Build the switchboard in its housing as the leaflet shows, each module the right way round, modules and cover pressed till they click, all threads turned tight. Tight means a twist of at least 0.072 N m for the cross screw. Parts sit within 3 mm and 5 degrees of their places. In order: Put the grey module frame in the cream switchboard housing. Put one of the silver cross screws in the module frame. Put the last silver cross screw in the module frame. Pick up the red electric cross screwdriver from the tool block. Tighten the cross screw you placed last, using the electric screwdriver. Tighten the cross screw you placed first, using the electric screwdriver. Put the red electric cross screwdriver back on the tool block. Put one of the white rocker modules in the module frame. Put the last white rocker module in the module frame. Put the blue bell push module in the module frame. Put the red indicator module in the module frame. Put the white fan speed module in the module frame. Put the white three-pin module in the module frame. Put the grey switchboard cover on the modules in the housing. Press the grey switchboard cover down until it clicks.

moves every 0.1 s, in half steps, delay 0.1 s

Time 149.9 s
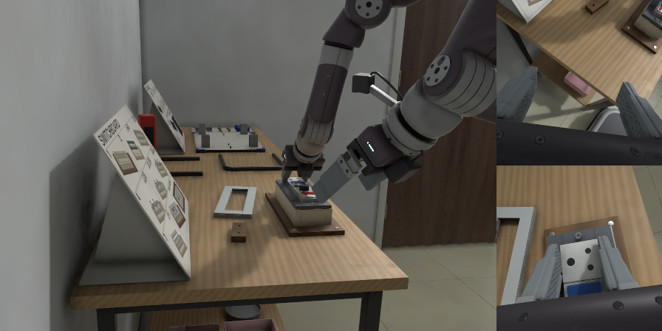C514 R529579533489570570599500516044e557472488 L531545408458572556580500560094e590444379

hold
hold
R503498500
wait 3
R503498500500500500514
hold
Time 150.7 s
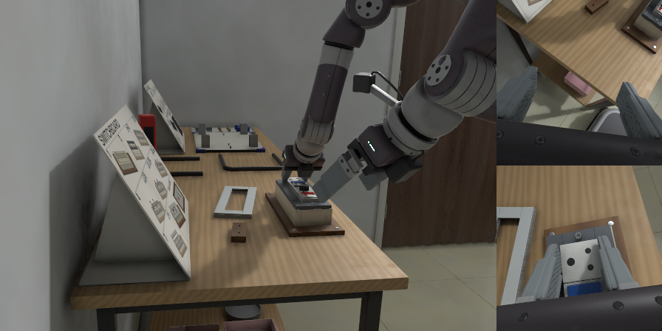C514 R529579533489570570599500516044e557472488 L531544408458572556580500560094e590443379

hold
hold
R500490500
R500468500
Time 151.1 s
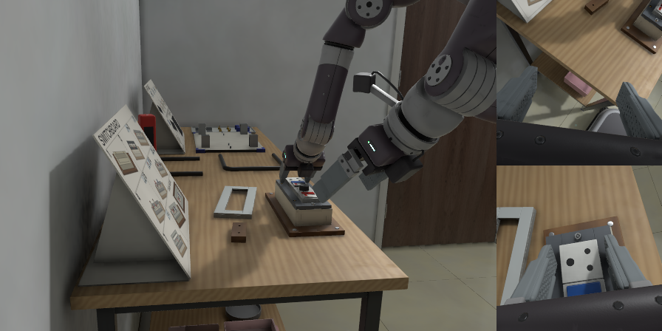C514 R529579533489570570599500516058e557472488 L531544408458572556580500560094e590443379

R491452499499504502490
R464450499496512499500
R432464499494516498495
R406492498493518500500
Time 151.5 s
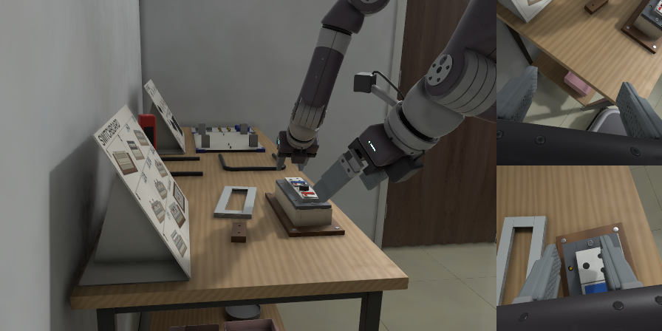C514 R523570533492572569599500510042e556465488 L532544408458572556580500560094e590443379

R402520497493518500500
R415544496493516500500
R435556496492512501500
R458552497493508503500
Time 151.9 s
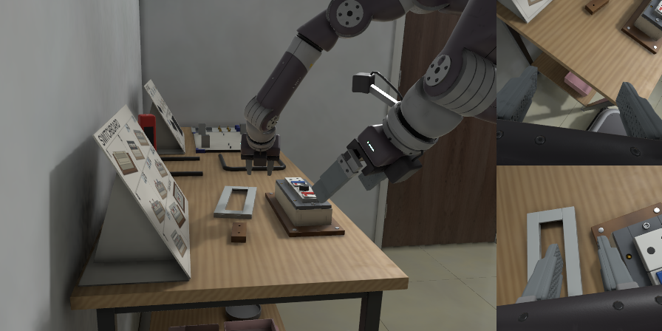C514 R504576533502575566600499497042e548476488 L531545408458572555580500560094e590443379

R477536498498504503500
R493516500
hold
hold
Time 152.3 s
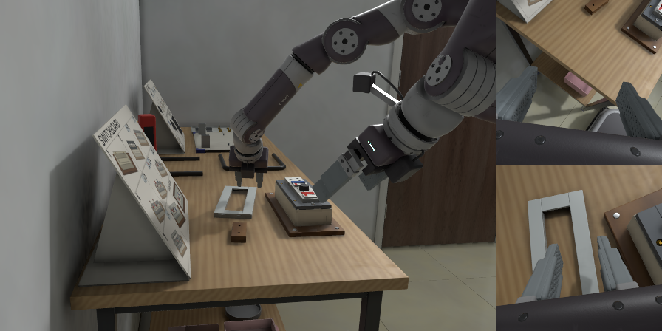C514 R499583533504576564600500494042e546490488 L531544408458572555580500560094e590443379

R501498498500500500500
hold
hold
R504512501500500500497
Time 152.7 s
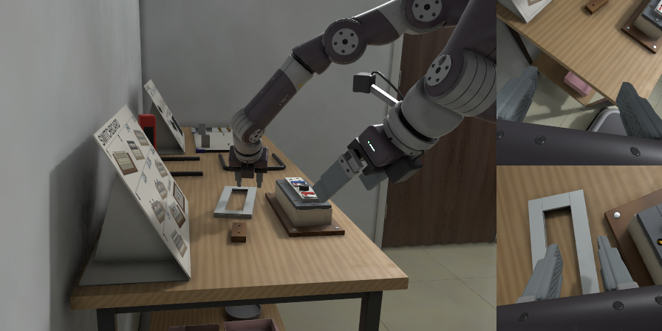C514 R499583533504576564600500494042e546490488 L531545408458572556580500560094e590443379

R506526502
R506534502
R504532501
R506528499
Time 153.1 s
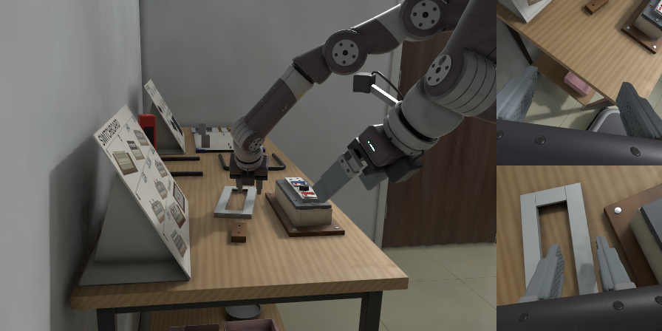C514 R500589533504576564600499494039e547495488 L531544408458572556580500560094e590443379

R503518500
R503510500
hold
hold
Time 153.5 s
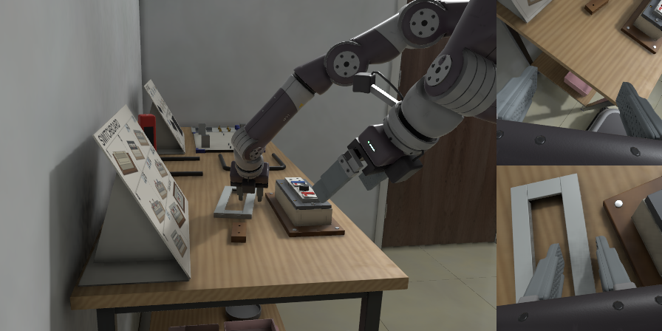C514 R500593533504576564600500494039e548501488 L531544408458572556580500560094e590443379

R501496498
hold
R501496498499500502472
hold
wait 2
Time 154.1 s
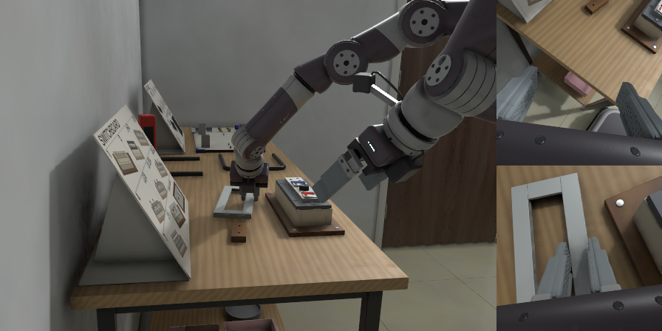C514 R500593533504577564600500494023e548500488 L531545408458572556580500560094e590443379

hold
hold
R503476500
R506452499
R513426495500498500500
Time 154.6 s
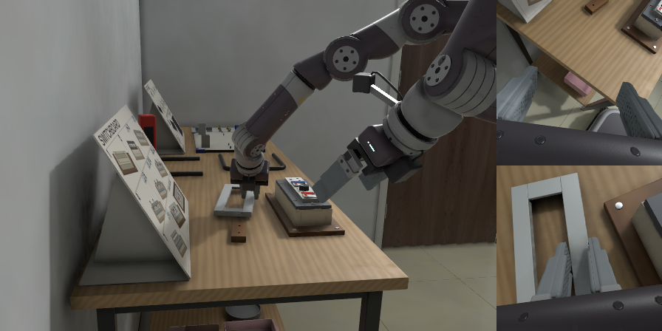C514 R500588533503577564600501495023e547494488 L531545408458572556580500560094e590443379

R527410489501496498500
R543404484501494498500
R559408478501492498500
R574422474501490498500
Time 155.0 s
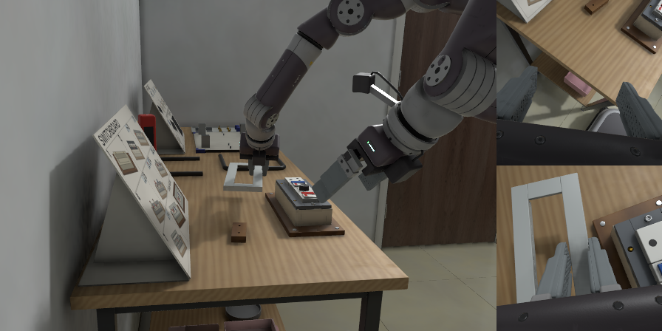C514 R506572531500576564600501499023e548475487 L531545408458572556580500560094e590443379

R586440467500490497500
R596466464500490497500
R598488464501490498500
R593512465501490498500
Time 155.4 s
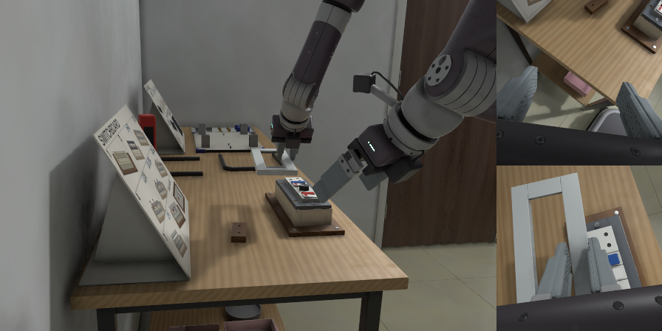C514 R527562523494576564600501509023e559454483 L531545408458572556580500560094e590443379

R581530468498490499500
R559536478498490499500
R539530486e517524493 Le498500499
R519516494500498500500
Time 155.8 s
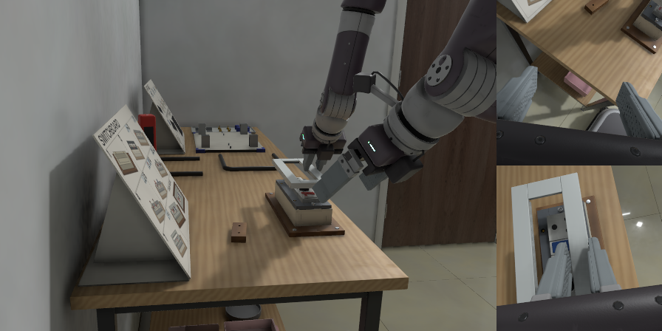C514 R539568518490577563599500515023e563455480 L531544408458572556580500560094e590443379

R508504499500498500500
hold
hold
R500516500
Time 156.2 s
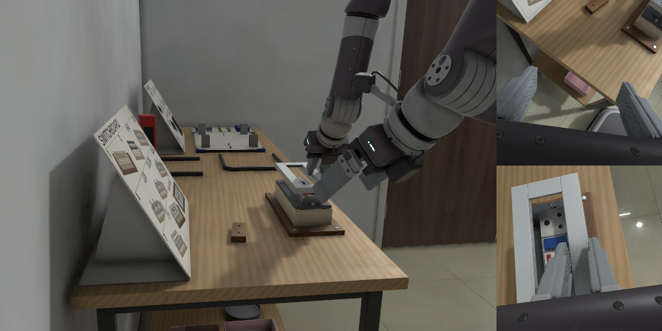C514 R540569518490577563599500516023e565457480 L531544408458572556580500560094e590443379

R500532500
R500530500
R501520498499498502500
R503514500
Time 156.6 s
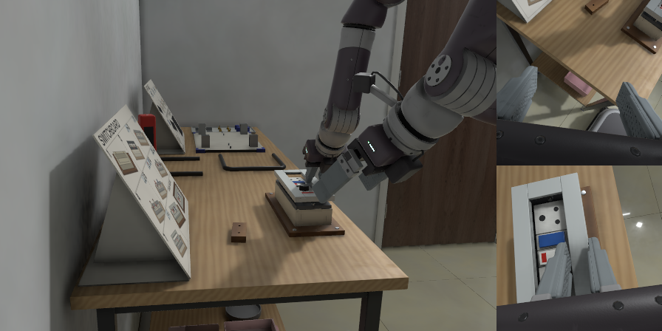C514 R540575518489577563599500517023e563463480 L531545408458572556580500560094e590443379

R503512500
hold
hold
hold
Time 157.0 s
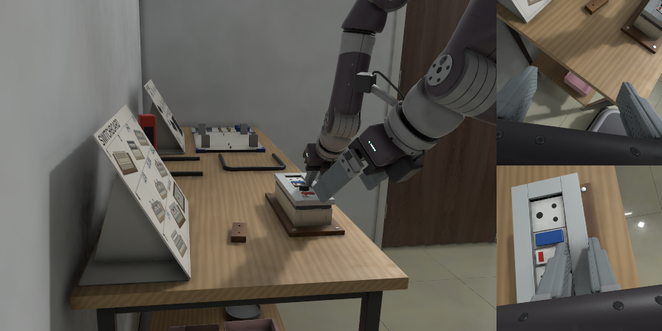C514 R540577518489577563599500517023e563465480 L531544408458572556580500560094e590443379

R500498500500500500500
hold
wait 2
R503500500500500500510
R503500500500500500505
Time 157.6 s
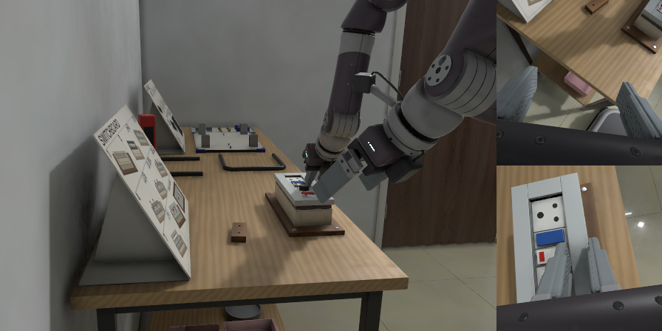C514 R540577518489577563599500517023e563464480 L531545408458572556580500560094e590443379

hold
hold
R503498500500500500503
R500488500
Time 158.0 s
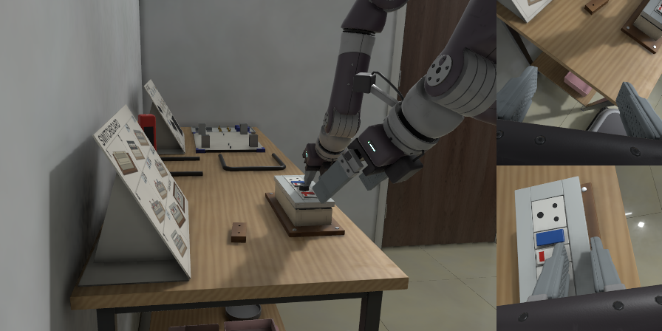C514 R540577518489577563599500517028e563465480 L531545408458572556580500560094e590443379

R497474498500500500519e510480500
R481474496e504484498
R463484494500500500508e488496496
R460500494e481510496
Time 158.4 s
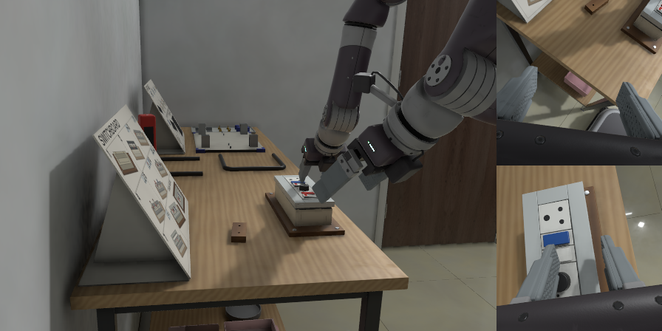C514 R538573517489577563599501517050e564462479 L531544408458572556580500560094e590443379

R472512495e487518498 Le498502499
R487512498
hold
hold
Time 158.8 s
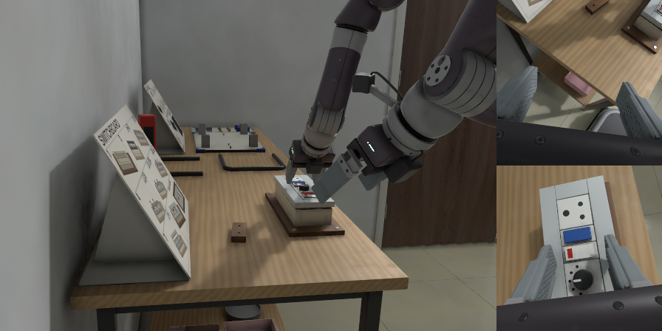C514 R531575517489577563599500517058e561464479 L531545408458572556580500560094e590443379

hold
R501504498
R501510498498500499500
R500512500
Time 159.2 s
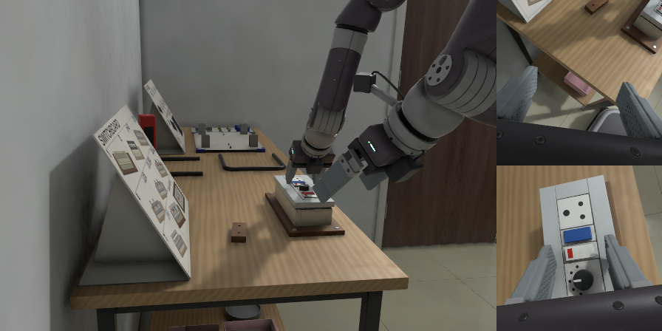C514 R532575516489577563599500517058e561465479 L531544408458572556580500560094e590443379

R502512501
R503514500
R503518500
hold
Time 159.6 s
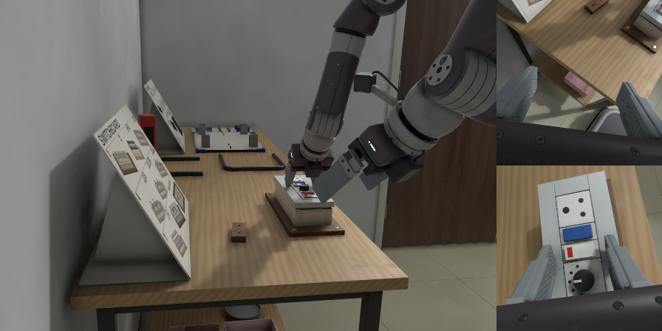C514 R531577516489577563599499517058e560467479 L532544408458572556580500560094e590443379

hold
R504516501
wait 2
R504496501
R504474498496500502511
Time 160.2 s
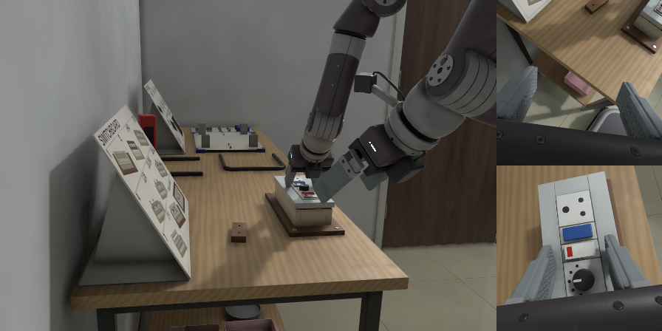C514 R531577516490576564599499517058e560467479 L532544408458572556580500560094e590443379

R505446486
R509426472499502502517
R512420462
R510424458500500500508
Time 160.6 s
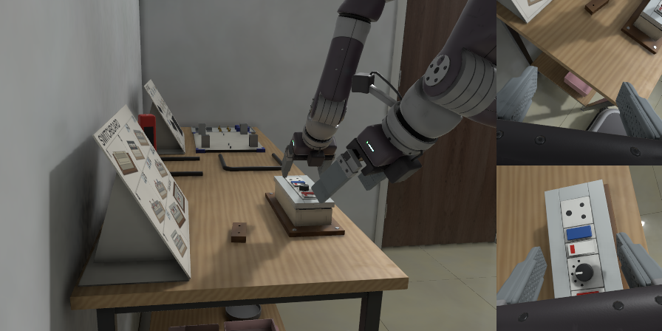C514 R532568514489577563599500517086e563457477 L531545408458572556580500560094e590443379

R508440464
R506456475
R505474486
hold
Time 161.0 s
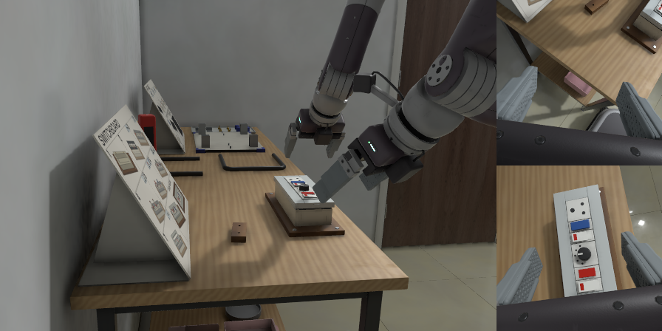C514 R533554506488577563598501517094e568446472 L531544408458572556580500560094e590443379

hold
hold
hold
hold
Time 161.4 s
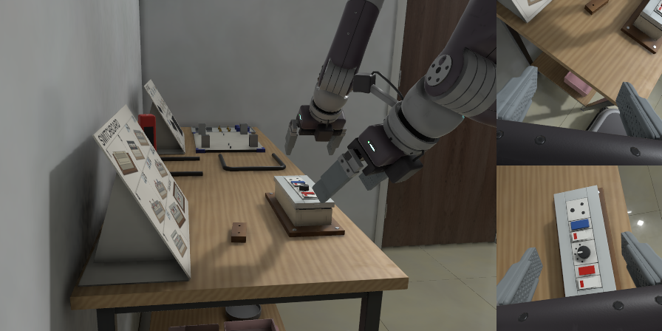C514 R534553506489577563599500517094e568445472 L531544408458572556580500560094e590443379

hold
hold
hold
hold
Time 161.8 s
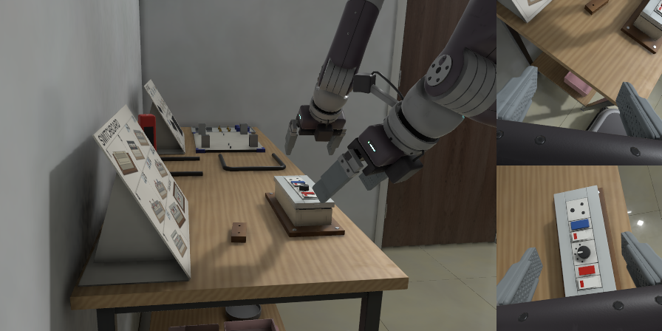C514 R534553505489577563599500517094e568445472 L531544408458572556580500560094e590443379

done
